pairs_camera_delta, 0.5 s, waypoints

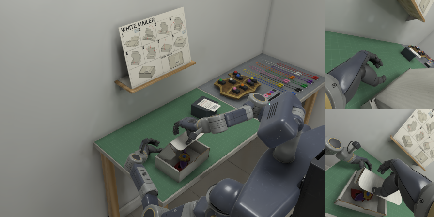R 86 128 1520, -21 65 73, -67 -64 39, 53, tips 15 13 125, 23 81 125, 7 81 126, -10 41 66, -21 39 59. L -19 190 1691, 78 10 62, 49 51 -70, 31, tips 15 -23 125, 24 -69 125, 6 -70 125, -10 -40 66, -22 -39 60. Base. Camera 1952, 1 -81 -58

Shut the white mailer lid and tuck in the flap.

R: position x=+24 y=+50 z=+7 rotation rx=+12.2 ry=-6.7 rz=+9.4 grip=+2 thumb thumb_x=+1 thumb_y=-2 thumb_z=+0 index index_x=+0 index_y=+0 index_z=+0 middle middle_x=+0 middle_y=+0 middle_z=+0 ring ring_x=+0 ring_y=+0 ring_z=-1 little little_x=+0 little_y=+0 little_z=-1 | L: position x=+0 y=+0 z=+0 grip=+1 thumb thumb_x=+0 thumb_y=+0 thumb_z=+0 index index_x=+0 index_y=+0 index_z=+0 middle middle_x=+0 middle_y=+0 middle_z=+0 ring ring_x=+0 ring_y=+0 ring_z=+0 little little_x=+0 little_y=+0 little_z=+0 | base forward=+0 left=+0 turn_left=+0.0
